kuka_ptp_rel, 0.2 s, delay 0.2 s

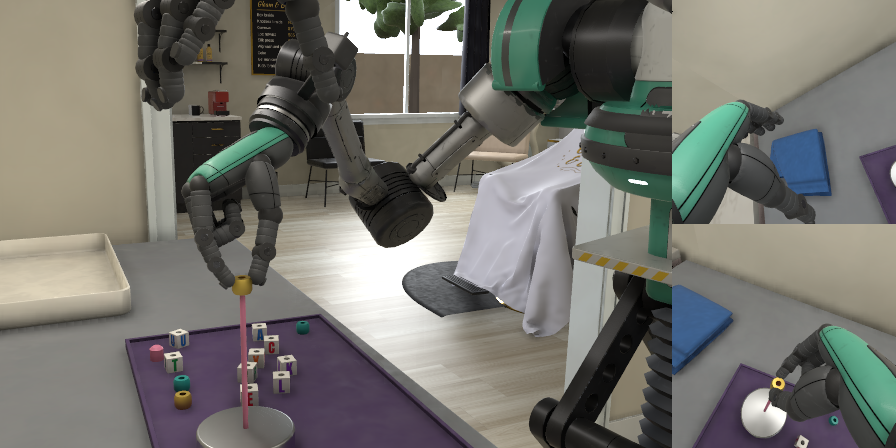R joints 31 34 -20 121 34 -87 54, 506 -141 176, 7 38 -92, 98 -18 0, 4, tips 15 33 124, 16 59 125, 6 45 63, -10 43 56, -22 42 51. L joints 83 7 -49 85 36 -107 50, 554 -13 335, 0 0 -100, -100 0 0, 96, tips 15 12 123, 21 -106 124, 4 -106 125, -13 -107 122, -28 -104 102. Torso joints 306. Camera 742 387 337, -52 -83 -20, -84 53 0

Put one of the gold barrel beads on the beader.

R: PTP_REL {A1 -2.62, A2 0.17, A3 -0.44, A4 -0.67, A5 -1.44, A6 3.06, A7 -0.37}
R: GRIP(0.0)
